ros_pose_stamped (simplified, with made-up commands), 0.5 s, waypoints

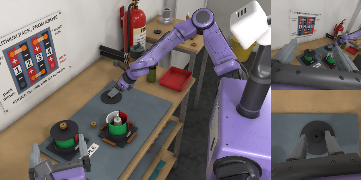R 589 -278 59, 63 -3 -78, -6 -100 -1, 46. L 507 304 365, 52 -85 -7, -85 -52 0, 94. Base. Camera 234 631 849, 20 -75 -63, -97 -26 0
right_pose: {position: {x: 0.5893, y: -0.2776, z: 0.0587}, orientation: {x: 0.943, y: -0.028, z: 0.333, w: 0.007}}
right_gripper: {position: 0.0463}
left_pose: {position: {x: 0.5075, y: 0.3040, z: 0.3648}, orientation: {x: 0.637, y: -0.359, z: 0.596, w: 0.332}}
left_gripper: {position: 0.0940}
base: {forward: 0.0000, left: 0.0000, turn_left: 0.000}

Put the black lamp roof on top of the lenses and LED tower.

right_pose: {position: {x: 0.6057, y: -0.2788, z: 0.0382}, orientation: {x: 0.942, y: -0.026, z: 0.333, w: 0.011}}
left_pose: {position: {x: 0.5075, y: 0.3043, z: 0.3647}, orientation: {x: 0.637, y: -0.359, z: 0.596, w: 0.332}}
base: {forward: 0.0000, left: 0.0000, turn_left: 0.001}
